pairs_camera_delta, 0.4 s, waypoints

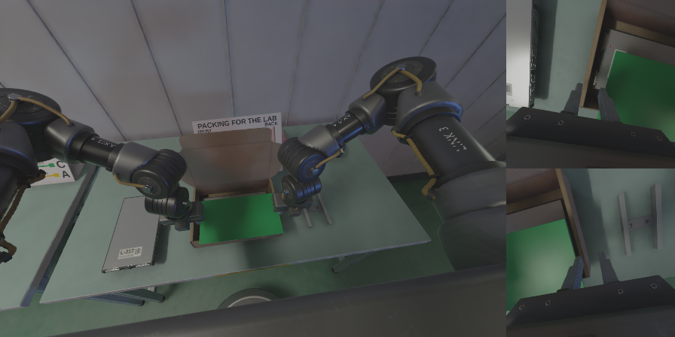R 112 140 644, -2 48 88, 99 -11 8, 30. L -199 172 617, -2 48 88, 99 -11 8, 30. Camera 694, 0 -63 -78

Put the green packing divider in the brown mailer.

R: position x=-25 y=-33 z=+34 rotation rx=+0.0 ry=-0.9 rz=+0.5 grip=+2 | L: position x=-16 y=-33 z=+35 rotation rx=+0.1 ry=+0.7 rz=-0.4 grip=+2
